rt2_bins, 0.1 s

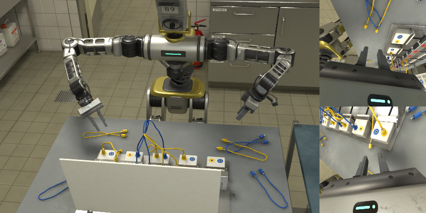R 412 -298 117, 37 55 -75, 55 -78 -30, 28. L 379 319 204, -9 -47 -88, 98 -18 0, 28. Base. Camera 1820 221 1240, -81 -14 -57, -15 99 -4

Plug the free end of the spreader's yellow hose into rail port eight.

0 133 135 124 117 147 117 189 128 128 128 128 128 128 190 128 128 128
